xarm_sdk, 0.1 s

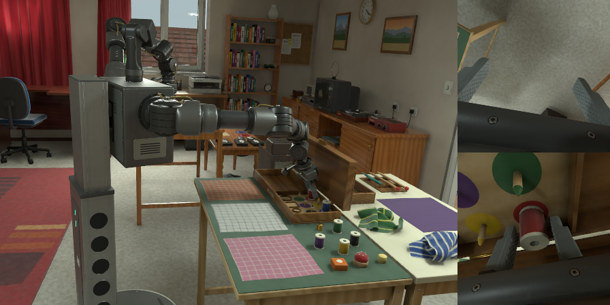R 724 -276 51, 37 -12 -92, 32 95 1, 43. L 356 423 317, 0 0 -100, 0 100 0, 110. Base. Camera -403 -1409 642, 51 82 -27, 86 -51 5
right.set_servo_cartesian([723.7, -276.1, 50.8, 179.7, 22.7, 161.2])
right.set_gripper_position(334)
left.set_servo_cartesian([355.8, 422.8, 317.2, -180.0, 0.0, -180.0])
left.set_gripper_position(850)
base.move(0.0, 0.0, 0.0)

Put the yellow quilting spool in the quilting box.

right.set_servo_cartesian([722.5, -275.5, 57.6, 179.6, 22.7, 161.1])
left.set_servo_cartesian([355.7, 422.7, 317.3, -180.0, 0.0, -180.0])
base.move(0.2, 0.0, 0.0)
